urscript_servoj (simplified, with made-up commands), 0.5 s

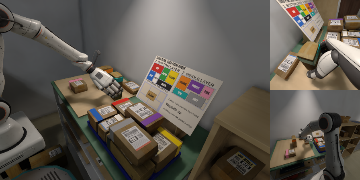R joints -7 14 117 -82 51 155, 682 -80 112, 64 0 -77, -11 -99 -9, 96, tips 21 8 177, 30 125 178, 6 125 178, -17 126 173, -39 128 154. Torso joints 476. Base. Camera 67 -735 625, 68 53 -51, 65 -76 8
servoj([-0.1204, 0.2388, 2.0457, -1.4260, 0.8964, 2.7061])
rq_move(75)
set_thumb([0.021, 0.008, 0.177])
set_index([0.030, 0.125, 0.178])
set_middle([0.006, 0.125, 0.178])
set_ring([-0.017, 0.126, 0.173])
set_little([-0.039, 0.128, 0.154])
set_torso([0.476])
set_base([0.000, 0.000, 0.0000])

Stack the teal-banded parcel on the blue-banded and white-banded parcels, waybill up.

servoj([-0.1211, 0.2380, 2.0469, -1.4275, 0.8971, 2.7071])
rq_move(129)
set_thumb([0.021, 0.022, 0.177])
set_index([0.030, 0.108, 0.178])
set_middle([0.006, 0.108, 0.178])
set_ring([-0.017, 0.109, 0.173])
set_little([-0.039, 0.114, 0.155])
set_base([0.000, 0.000, 0.0001])
